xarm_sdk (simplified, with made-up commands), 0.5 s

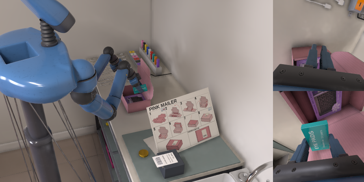R 596 104 168, 51 -1 -86, 37 91 21, 54. L 620 370 133, 42 -12 -90, 87 -24 44, 13. Base. Camera -325 -1331 1238, 44 71 -54, 84 -54 -2
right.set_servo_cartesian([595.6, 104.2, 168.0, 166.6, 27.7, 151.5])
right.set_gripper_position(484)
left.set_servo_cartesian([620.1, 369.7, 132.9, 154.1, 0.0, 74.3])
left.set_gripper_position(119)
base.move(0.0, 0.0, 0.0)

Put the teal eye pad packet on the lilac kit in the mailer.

right.set_servo_cartesian([610.1, 153.6, 69.6, 179.8, 20.0, 166.1])
right.set_gripper_position(432)
left.set_servo_cartesian([620.2, 369.8, 132.7, 154.1, 0.1, 74.3])
base.move(0.1, 0.1, 0.0)
